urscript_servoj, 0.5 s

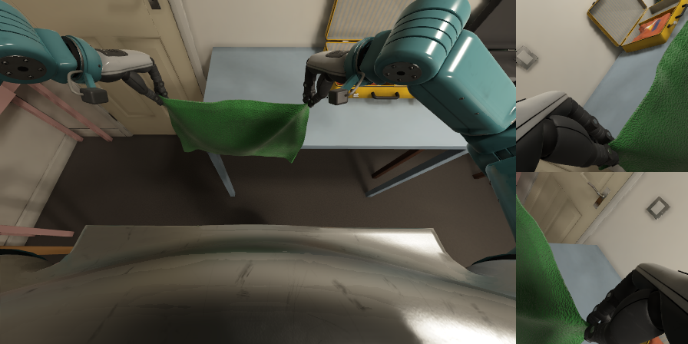R joints 65 43 -51 131 47 -87 47, 463 -121 245, 10 5 -99, 90 41 11, 0, tips 15 36 126, 21 50 126, 5 45 124. L joints 97 75 -89 130 65 -54 39, 463 242 245, 11 -5 -99, -90 42 -12, 0, tips 16 -40 126, 23 -53 127, 4 -48 126. Torso joints 302. Base. Head 1 66. Camera 130 1 554, 41 0 -91, 1 -100 0
servoj([1.1309, 0.7461, -0.8976, 2.2891, 0.8241, -1.5215, 0.8119]) # right
rq_move(255) # right
set_thumb([0.015, 0.036, 0.126]) # right
set_index([0.021, 0.050, 0.126]) # right
set_middle([0.005, 0.045, 0.124]) # right
servoj([1.7006, 1.3030, -1.5490, 2.2743, 1.1387, -0.9461, 0.6725]) # left
rq_move(255) # left
set_thumb([0.016, -0.040, 0.126]) # left
set_index([0.023, -0.053, 0.127]) # left
set_middle([0.004, -0.048, 0.126]) # left
set_torso([0.302])
set_base([0.000, 0.000, 0.0000])
set_head([0.0090, 1.1533])

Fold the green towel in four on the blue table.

servoj([1.0594, 0.7338, -0.9522, 2.3418, 0.7213, -1.5173, 0.8608]) # right
set_thumb([0.017, 0.054, 0.119]) # right
set_index([0.020, 0.038, 0.121]) # right
set_middle([0.005, 0.044, 0.123]) # right
servoj([1.6300, 1.3705, -1.5812, 2.3180, 1.0641, -0.8880, 0.6771]) # left
rq_move(254) # left
set_thumb([0.016, -0.060, 0.119]) # left
set_index([0.020, -0.040, 0.121]) # left
set_middle([0.005, -0.043, 0.123]) # left
